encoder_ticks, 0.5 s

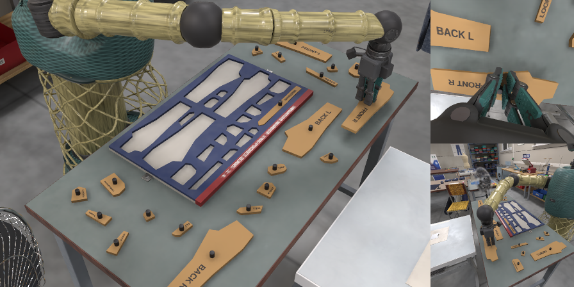R joints 103 -1 67 49 -65 -82 -121, 934 147 52, 0 0 -100, 22 98 0, 11. Torso joints 490. Base. Camera 1214 -1047 996, -40 58 -71, 83 56 -1
3223,2031,2813,2606,1311,1116,670,11,490,0,0,2048

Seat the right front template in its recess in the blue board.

3295,2155,2812,2895,1301,1165,811,0,489,0,0,2048
